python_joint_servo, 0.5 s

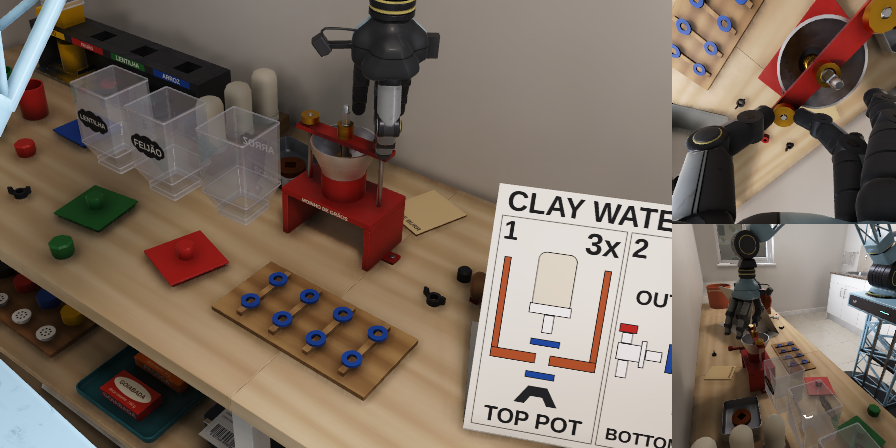R joints -5 36 1 93 0 51 -35, 772 70 213, 0 0 -100, 75 66 0, 21, tips 0 -23 176, 30 97 175, 0 21 178, -30 95 176. Torso joints 493. Camera 22 -457 728, 62 51 -59, 64 -76 2
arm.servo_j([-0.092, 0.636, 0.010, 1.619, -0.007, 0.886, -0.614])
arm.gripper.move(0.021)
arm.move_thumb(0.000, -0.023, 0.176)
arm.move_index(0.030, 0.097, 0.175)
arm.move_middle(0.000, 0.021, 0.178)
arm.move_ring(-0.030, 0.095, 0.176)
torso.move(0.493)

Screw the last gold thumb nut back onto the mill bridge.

arm.servo_j([-0.258, 0.647, -0.227, 1.620, 0.173, 0.899, 0.225])
arm.gripper.move(0.006)
arm.move_thumb(0.000, -0.010, 0.171)
arm.move_index(0.030, 0.095, 0.177)
arm.move_middle(0.000, 0.000, 0.170)
